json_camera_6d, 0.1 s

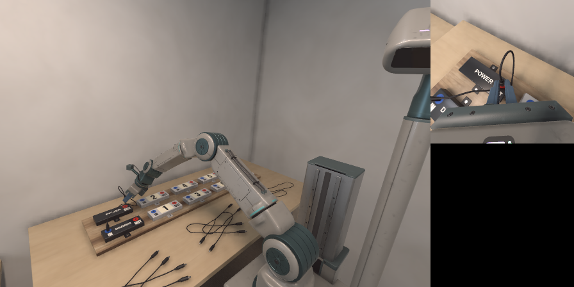R -426 266 985, -66 68 31, 14 -30 95, 11. Base. Camera 646, 4 -95 -30
{"arm": {"position": [-0.426, 0.266, 0.985], "rotation": [-0.734, -0.671, -0.104, 0.136, -0.296, 0.946], "gripper": 0.011}, "base": [0.000, 0.000, 0.000]}

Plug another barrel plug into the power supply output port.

{"arm": {"position": [-0.428, 0.268, 0.985], "rotation": [-0.736, -0.670, -0.103, 0.136, -0.295, 0.946], "gripper": 0.000}, "base": [0.000, 0.000, 0.000]}
